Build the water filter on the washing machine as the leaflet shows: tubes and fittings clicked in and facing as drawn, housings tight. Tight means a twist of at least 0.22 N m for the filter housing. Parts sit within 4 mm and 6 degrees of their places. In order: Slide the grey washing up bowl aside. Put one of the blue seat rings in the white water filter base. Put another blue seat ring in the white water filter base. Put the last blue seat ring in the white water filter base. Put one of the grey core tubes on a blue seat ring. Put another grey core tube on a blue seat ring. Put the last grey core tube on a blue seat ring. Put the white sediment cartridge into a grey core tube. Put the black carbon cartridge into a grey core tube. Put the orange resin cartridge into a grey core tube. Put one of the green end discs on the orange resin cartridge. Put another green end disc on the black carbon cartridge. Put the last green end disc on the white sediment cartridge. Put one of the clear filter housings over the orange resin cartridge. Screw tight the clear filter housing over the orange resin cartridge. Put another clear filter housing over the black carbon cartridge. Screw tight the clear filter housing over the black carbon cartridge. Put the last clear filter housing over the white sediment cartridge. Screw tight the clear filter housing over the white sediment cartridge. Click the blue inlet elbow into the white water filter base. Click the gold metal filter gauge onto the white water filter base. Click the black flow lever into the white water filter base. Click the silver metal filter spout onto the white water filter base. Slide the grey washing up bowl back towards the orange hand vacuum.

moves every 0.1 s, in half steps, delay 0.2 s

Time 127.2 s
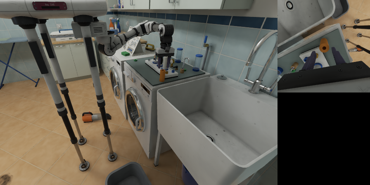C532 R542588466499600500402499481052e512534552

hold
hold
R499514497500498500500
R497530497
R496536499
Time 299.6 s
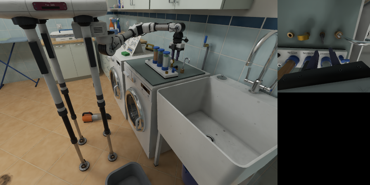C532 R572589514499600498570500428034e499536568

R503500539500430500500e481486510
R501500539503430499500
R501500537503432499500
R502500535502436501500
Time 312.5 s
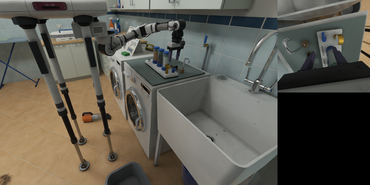C532 R568584495497600505412500453058e510540558

R536544571506506500500e492522516
R520542563503510499500e485522524
R509538550498510499500
R505532534498508499500
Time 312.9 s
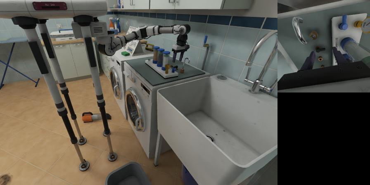C532 R577592510496600509410500455058e509544561

R501526520501506498500
R499514508
R499504502
hold
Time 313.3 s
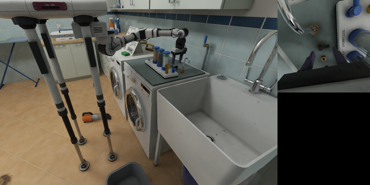C532 R577598516497600508409500460058e506547564

hold
hold
R504514500499496502500
R506528500499494502500
R504536500
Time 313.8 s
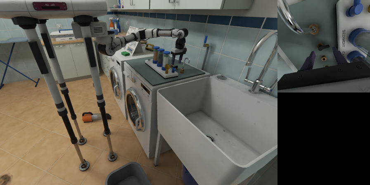C532 R578599516496600508409500459058e507548564

R502534501
R500528500e499508502
R500518500
R500508500
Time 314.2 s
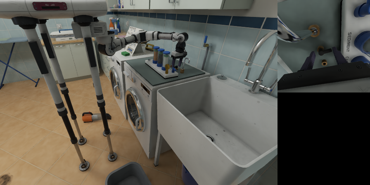C532 R578606516496600508410499457058e507552564

hold
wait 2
R500500500500500500460
R500500500500500500460
R500500500500500500460
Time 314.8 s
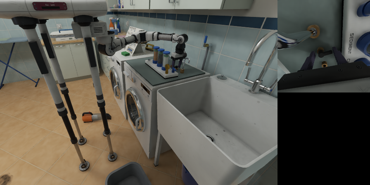C532 R578607516496600508410500457058e507552564

R500500500500500500460
R500502500500500500490
R500502500500500500490
R500494500500500500490
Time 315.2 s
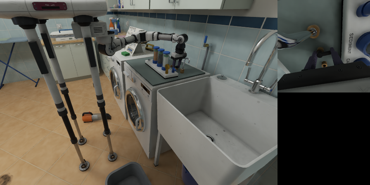C532 R578607515496600508410500457043e507552564

R500480500
R499470504501496498500
R495470507501486498500
R488476515500474500500
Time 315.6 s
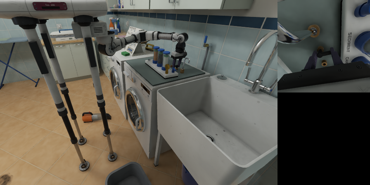C532 R578604516496600508410500456043e507550564

R481482523499460502500e481486517
R474484529500448500500e475486523
R471486532500438500500e469488527
R469486533500432500500e466490528
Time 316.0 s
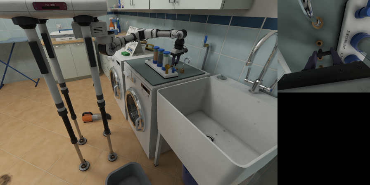C532 R574599520494600507426500432043e503547568

R468488535500432500500e464492529
R467490537500432500500e462490529
R469490538499430502500e463488525
R470490536499430502500
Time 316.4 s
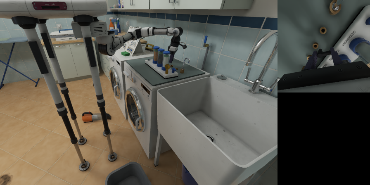C532 R567596528492600503469500405043e495545574

R470490536502432501500
R470492536502432501500
R470494536500432500500e455490524
R470494536500430500500e451484523
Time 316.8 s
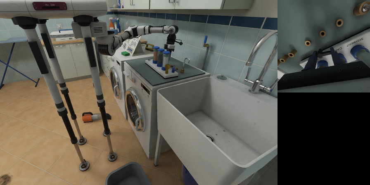C532 R561594536491600499521500402043e486544580

R470494536500430500500e449486522
R470494536500432500500e450488520
R470496536500432500500e449486517
R470498536500432500500e448486515
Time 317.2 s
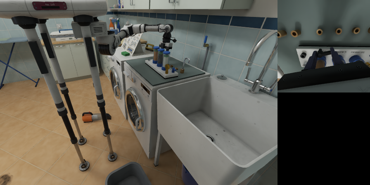C532 R554593544494600494568500426043e475541584

R470498536500432500500e448486513
R472498536500430500500e449486511
R472498536500432500500e450486509
R472500536500434500500e450486507
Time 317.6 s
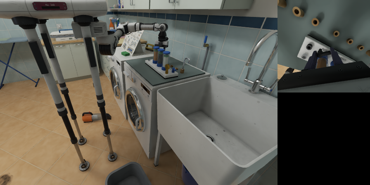C532 R548593552498600492595500470043e464537587

R473500533500440500500e454484504
R477500528500448500500
R483500524500456500500
R487502519500466500500
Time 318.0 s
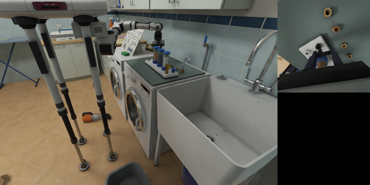C532 R542592559502600491599500515043e454534589

R490504516500476500500
R495504509500484500500
hold
hold
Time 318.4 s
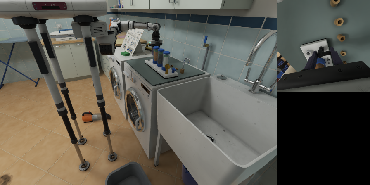C532 R540593562503600492594500535043e450534589

hold
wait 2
R500494500496500499500
R500492500491502497500
R500494500483502494500
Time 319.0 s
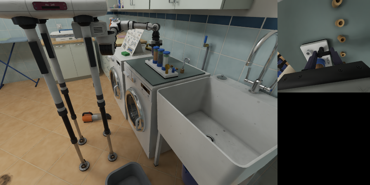C532 R540593562504600491594500535043e449534589

R501498498477502492500
R503498499472502490500e477538511
R503496497468504488500
R503496499467504490500
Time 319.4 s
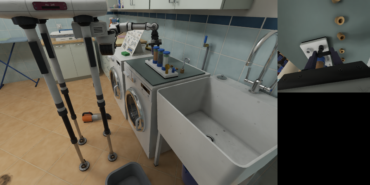C532 R540592562509596475594500534043e445541591

R501500498471502492500
R501500498476502491500
R503498499479502492500
R502500501485502494500
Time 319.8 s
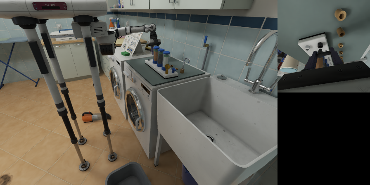C532 R540591562515588454595500532043e441552593

R501504498491500497500
hold
hold
hold
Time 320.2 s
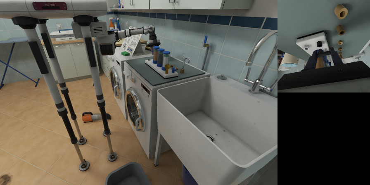C532 R540592562518583448595500531043e440556593

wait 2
R501502498
R502502494
R503504491
R504504489
R503504491499500497500
